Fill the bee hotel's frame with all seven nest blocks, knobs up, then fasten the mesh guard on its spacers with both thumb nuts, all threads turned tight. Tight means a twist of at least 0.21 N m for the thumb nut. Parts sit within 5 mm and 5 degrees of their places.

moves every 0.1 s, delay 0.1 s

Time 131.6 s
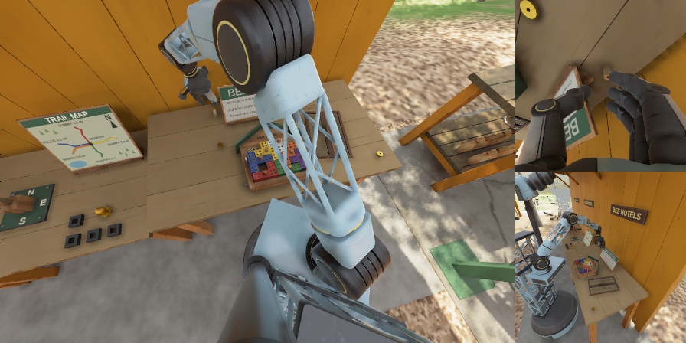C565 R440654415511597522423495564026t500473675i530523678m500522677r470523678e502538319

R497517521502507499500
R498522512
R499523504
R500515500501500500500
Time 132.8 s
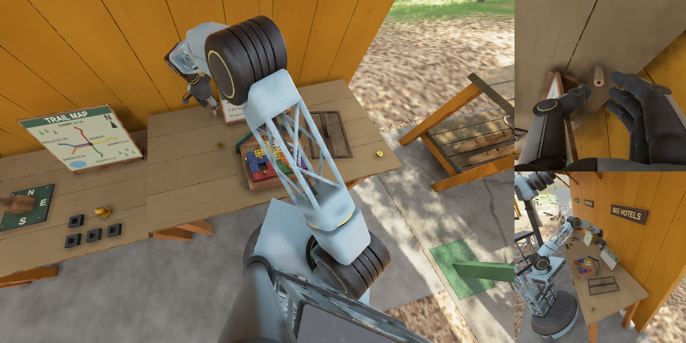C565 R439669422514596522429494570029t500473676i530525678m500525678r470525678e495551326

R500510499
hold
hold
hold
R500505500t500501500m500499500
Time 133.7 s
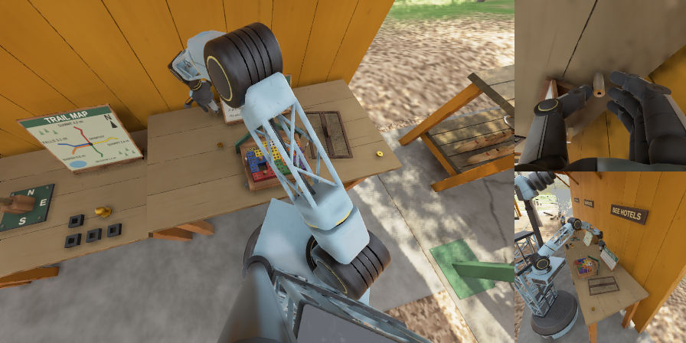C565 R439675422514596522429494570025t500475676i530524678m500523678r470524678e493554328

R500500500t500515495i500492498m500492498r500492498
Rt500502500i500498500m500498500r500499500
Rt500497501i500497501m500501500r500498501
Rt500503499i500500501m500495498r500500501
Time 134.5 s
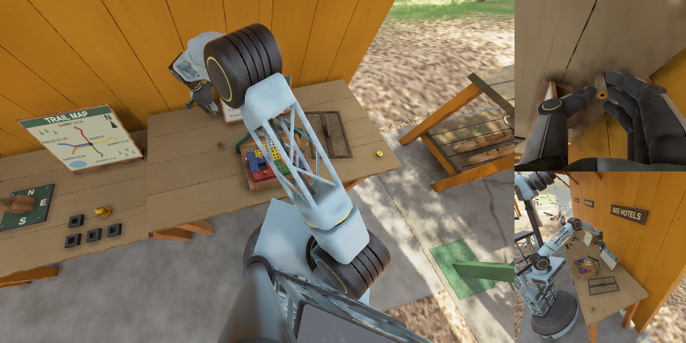C565 R439675422514596523429494570014t500485673i530515676m500522678r470515676e493554328

R501483500t500506498m500487496
R501476500t500505499i500500501
R500471499t500504499m500490497
R500470499t500503500i500501501r500501501
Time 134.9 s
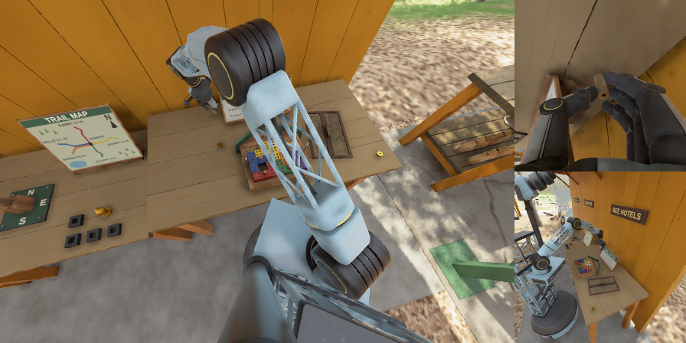C565 R439669423514596523429494570015t500485674i530514676m500523678r470514676e495551326

R500468500t500503500m500491498r500502501
R501470500t500501500i500502501m500492498r500502501
R500481500t500501500i500503501m500494499r500503501
R500493500t500500499
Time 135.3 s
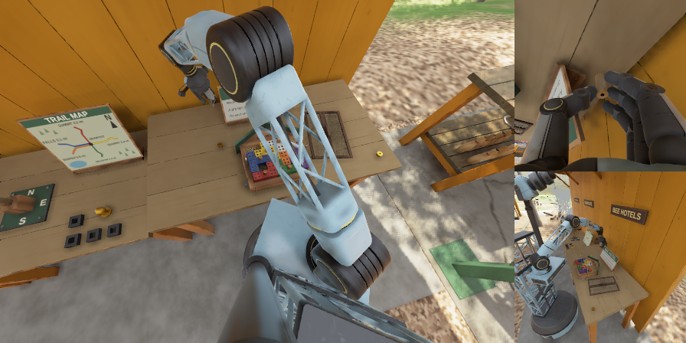C565 R439656422514596523429494570015t500483675i530515677m500521679r470515677e497546324

Ri500502501m500495499
Rt500500499i500502501r500502501
R501499497t500501500m500497499
R503497484500502500500m500497499r500501500
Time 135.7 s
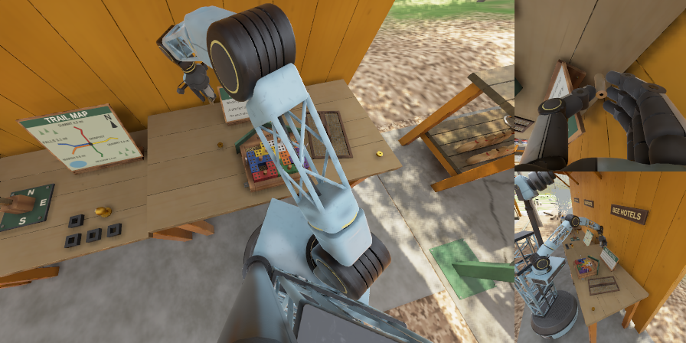C565 R439654422514596523429494570016t500480675i530518678m500520679r470518678e498545323

R507494469500504500500t500502500m500496499
R511490455501506500500
R516489449501507500500m500497499
R519490447500508501500
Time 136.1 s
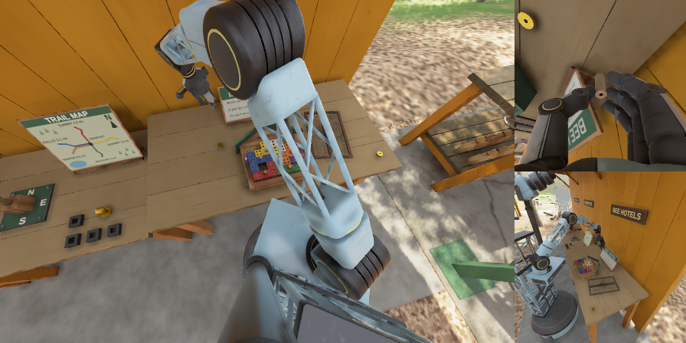C565 R442652408515596523434493574016t500480676i530519678m500520679r470518678e501533312

R521490448500508501500
R524490449500508500500t500501500r500501500
R527490449500507500500
R529490451500507500500m500498499
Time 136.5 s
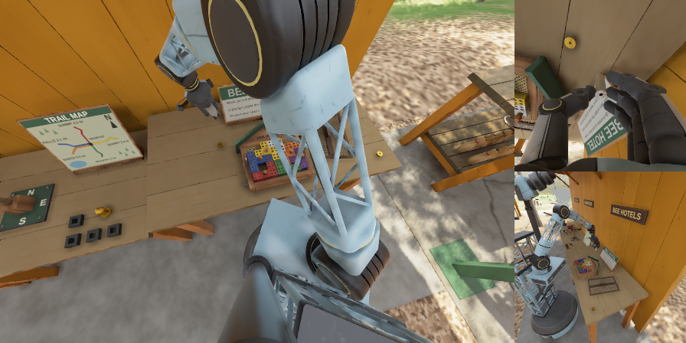C565 R450648389516596522441491581017t500480676i530519678m500520679r470518678e506522300

R531490452500508500500
R532491453500507499500i500501500
R533491454499507499500
R533491454499507500500
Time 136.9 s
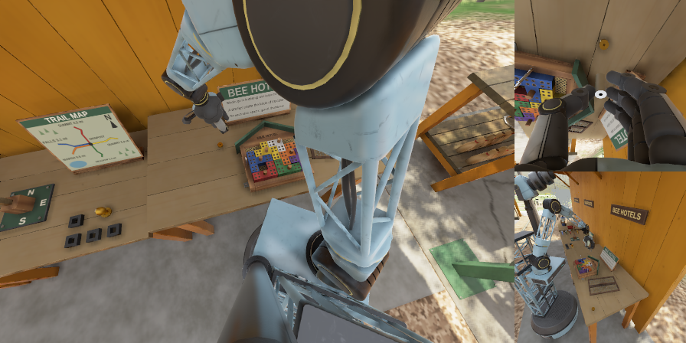C565 R465644366518596522451490587017t500480676i530519678m500520678r470519678e519509282

R533491455500507500500
R534491454500507500500t500502499
R533492455500507499500
R529495461500506499500
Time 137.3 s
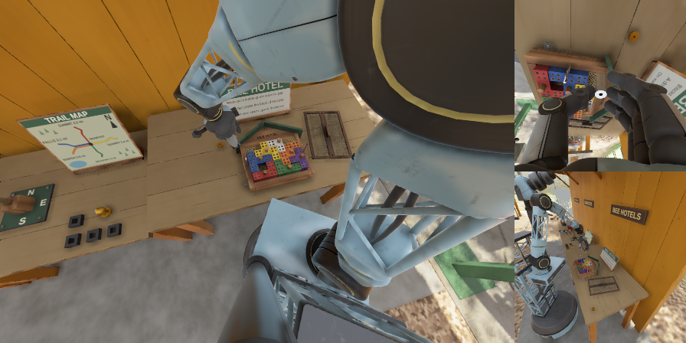C565 R479640346519596520460489591017t500480676i530520678m500520678r470519678e533501268

R522498470499505499500t500502499
R512500483t500503499i500499500m500497499r500499500
hold
R500500500t500503499
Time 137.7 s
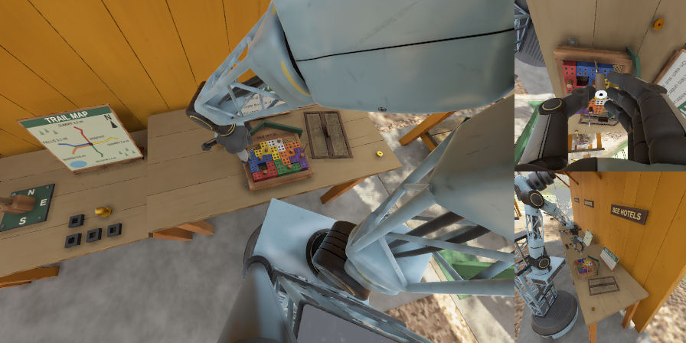C565 R487640336521596519465489593017t500480676i530520678m500520678r470519678e538499262

hold
R500500500
R499502500498500500500t500502499
R498504500496500499500
